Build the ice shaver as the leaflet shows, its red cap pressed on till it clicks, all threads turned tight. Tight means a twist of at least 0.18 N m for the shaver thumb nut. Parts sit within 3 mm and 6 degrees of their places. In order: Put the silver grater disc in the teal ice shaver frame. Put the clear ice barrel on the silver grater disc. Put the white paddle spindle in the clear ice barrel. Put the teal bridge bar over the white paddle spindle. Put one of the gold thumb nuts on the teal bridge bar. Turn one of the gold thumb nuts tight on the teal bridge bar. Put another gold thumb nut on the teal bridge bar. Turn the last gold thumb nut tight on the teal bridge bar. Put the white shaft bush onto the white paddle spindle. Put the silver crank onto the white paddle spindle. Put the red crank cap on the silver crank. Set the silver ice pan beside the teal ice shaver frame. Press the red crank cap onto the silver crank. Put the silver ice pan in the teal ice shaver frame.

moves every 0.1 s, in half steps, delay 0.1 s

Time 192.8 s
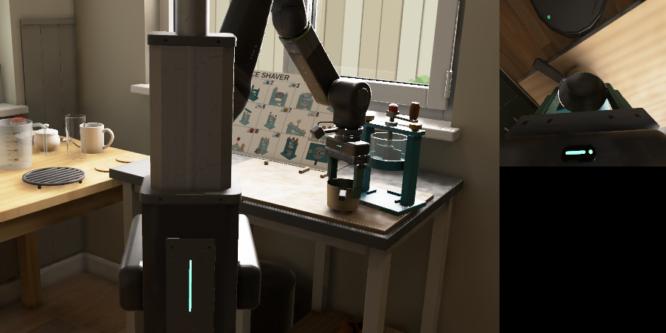C516 R560615601500600500450500586083e511481581

hold
hold
R498500501
R498504501
R498506501
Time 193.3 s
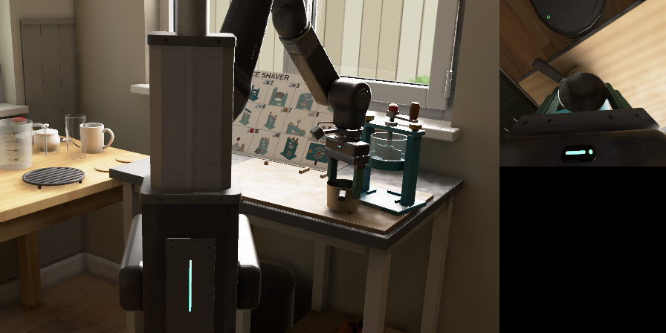C516 R560616601500600500449500586083e512481581

R497506499
hold
R499500498
R500498500
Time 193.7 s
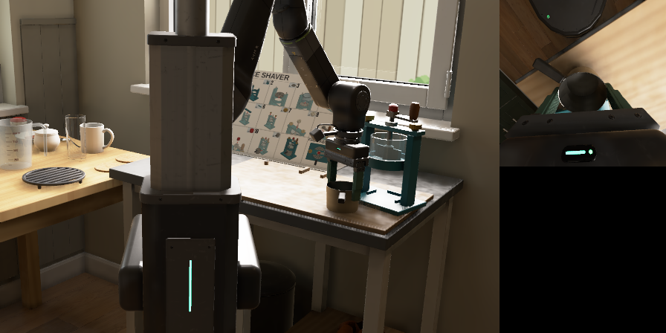C516 R560617601500600500449500586083e512481581

hold
hold
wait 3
R499498498502502499517
hold
